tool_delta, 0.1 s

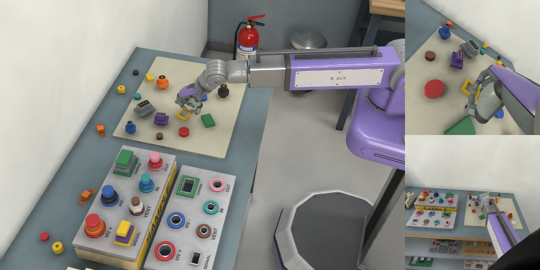R -38 1049 1113, 6 100 -5, -83 8 55, 0, tips 18 34 104, 19 62 105, 6 36 87, -9 31 79, -18 32 70. Base. Camera 1086, 1 72 69, 100 -1 0

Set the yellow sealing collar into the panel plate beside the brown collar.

R492508510499499501499t500500500i500499500m500500500r500500499l500500500 B500500500
